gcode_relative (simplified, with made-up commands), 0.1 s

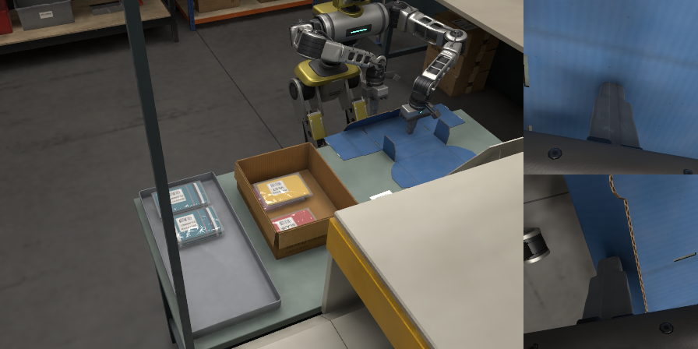R 365 -63 61, 19 0 -98, 98 -2 19, 0. L 468 41 15, -7 0 -100, -2 -100 0, 0. Base. Camera 1684 -1149 1200, -68 31 -66, 42 91 0

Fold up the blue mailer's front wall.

T1 G91 G1 X6.3 Y-0.2 Z-7.2 A-0.2 B2.7 C0.1 S0.0
